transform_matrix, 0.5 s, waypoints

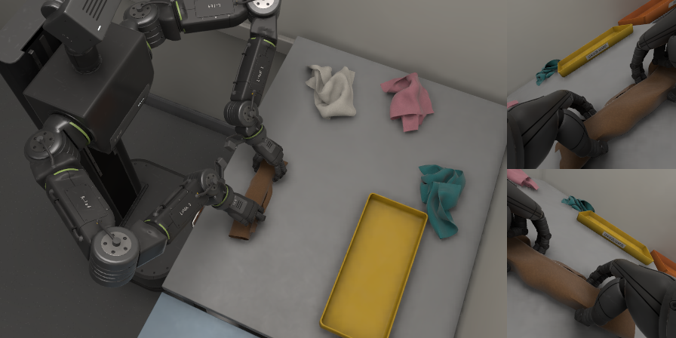R 485 -55 865, 1 21 -98, 100 0 1, 43, tips 13 11 105, 20 65 106, 6 68 106, -8 34 55, -18 33 50. L 483 68 865, 0 -21 -98, -100 0 0, 43, tips 12 -10 105, 20 -65 105, 6 -65 106, -9 -34 55, -18 -33 50. Base. Camera 739 -562 2172, -20 42 -88, 91 41 -1
right matrix: 0.001 1.000 0.008 0.485 0.978 -0.002 0.210 -0.055 0.210 0.008 -0.978 0.865; gripper: 0.043; thumb: 0.013 0.011 0.105; index: 0.020 0.065 0.106; middle: 0.006 0.068 0.106; ring: -0.008 0.034 0.055; little: -0.018 0.033 0.050
left matrix: 0.000 -1.000 -0.004 0.483 -0.978 0.001 -0.208 0.068 0.208 0.004 -0.978 0.865; gripper: 0.043; thumb: 0.012 -0.010 0.105; index: 0.020 -0.065 0.105; middle: 0.006 -0.065 0.106; ring: -0.009 -0.034 0.055; little: -0.018 -0.033 0.050
base: 0.000 0.000 0.000

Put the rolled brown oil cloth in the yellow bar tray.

right matrix: 0.000 1.000 0.004 0.480 0.978 -0.001 0.209 -0.055 0.209 0.004 -0.978 0.864; gripper: 0.027; thumb: 0.014 0.038 0.099; index: 0.018 0.052 0.103; middle: 0.005 0.054 0.102; ring: -0.008 0.034 0.051; little: -0.017 0.033 0.046
left matrix: 0.000 -1.000 -0.005 0.480 -0.978 0.001 -0.208 0.068 0.208 0.005 -0.978 0.865; gripper: 0.026; thumb: 0.014 -0.038 0.099; index: 0.019 -0.052 0.103; middle: 0.005 -0.053 0.102; ring: -0.009 -0.034 0.051; little: -0.017 -0.034 0.047
